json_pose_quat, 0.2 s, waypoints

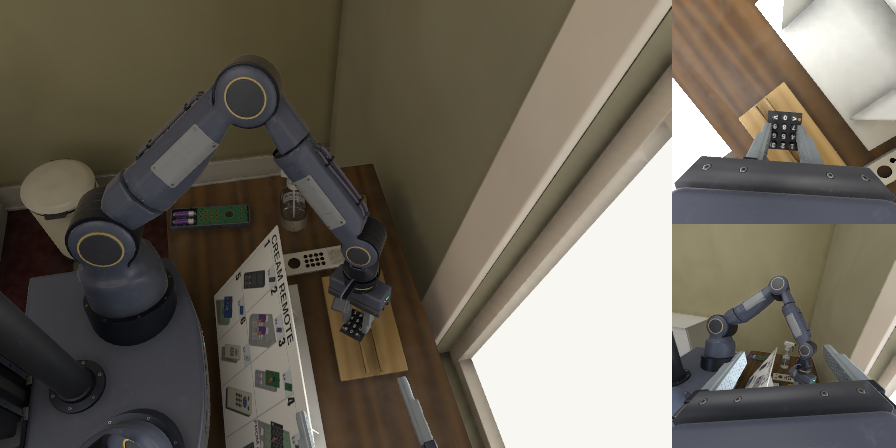R 377 -193 486, -5 99 -10, 97 7 22, 110. L 479 46 126, -1 -26 -97, -71 69 -17, 35. Base. Camera 284 -318 1069, 18 53 -83, 97 -22 7
{"right": {"position": [0.377, -0.193, 0.486], "rotation": [0.432, -0.447, -0.590, -0.515], "gripper": 0.110}, "left": {"position": [0.479, 0.046, 0.126], "rotation": [0.056, 0.378, -0.917, 0.116], "gripper": 0.035}, "base": [0.000, 0.000, 0.000]}

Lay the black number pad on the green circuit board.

{"right": {"position": [0.378, -0.192, 0.486], "rotation": [0.431, -0.447, -0.590, -0.515]}, "left": {"position": [0.470, 0.088, 0.165], "rotation": [0.071, 0.344, -0.930, 0.107], "gripper": 0.034}}
